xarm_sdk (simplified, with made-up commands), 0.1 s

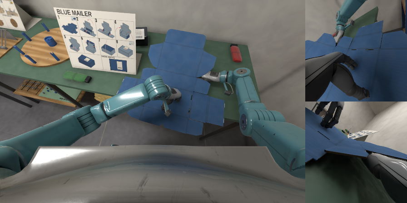R 554 -274 776, 19 36 -91, 41 81 41, 28, tips 55 104 75, 26 141 101, 4 153 102. L 381 -91 824, -5 7 -100, -57 81 9, 76, tips 15 -1 124, 21 -93 126, 4 -90 125. Base. Head 0 63. Camera 128 0 1348, 45 0 -89, 0 -100 0
right.set_servo_cartesian([554.2, -274.3, 775.8, 156.1, 0.3, 152.9])
right.set_gripper_position(249)
right.move_thumb(54.9, 103.9, 74.6)
right.move_index(26.1, 140.6, 100.7)
right.move_middle(4.0, 153.4, 101.8)
left.set_servo_cartesian([380.9, -90.7, 823.6, 174.9, 0.1, -144.9])
left.set_gripper_position(672)
left.move_thumb(15.0, -0.8, 124.3)
left.move_index(20.8, -93.4, 125.6)
left.move_middle(4.5, -90.0, 124.7)
base.move(0.0, 0.0, 0.0)
head.move(0.0, 63.0)

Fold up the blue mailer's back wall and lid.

right.set_servo_cartesian([554.9, -274.6, 776.6, 156.3, 0.1, 152.9])
right.set_gripper_position(247)
right.move_thumb(55.1, 104.0, 74.2)
right.move_index(27.0, 143.0, 97.4)
right.move_middle(4.1, 152.7, 102.3)
left.set_servo_cartesian([380.3, -86.3, 813.6, 172.7, -0.1, -144.5])
left.set_gripper_position(708)
left.move_thumb(15.2, -0.5, 124.3)
left.move_index(20.9, -93.5, 125.6)
left.move_middle(2.5, -99.0, 126.7)
head.move(0.0, 62.9)
